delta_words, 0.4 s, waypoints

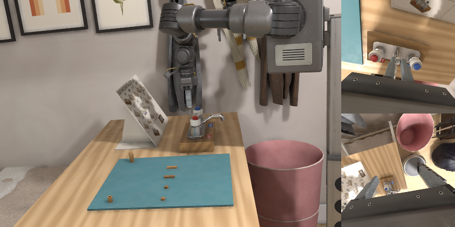R 290 165 1920, 0 100 0, 99 0 -14, 110. L 41 398 1603, 0 100 0, 14 0 99, 16. Base. Camera 575, -3 26 96, 99 10 0

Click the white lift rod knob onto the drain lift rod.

R right 0 L down 3 tipaway 0 close 8 B500500500
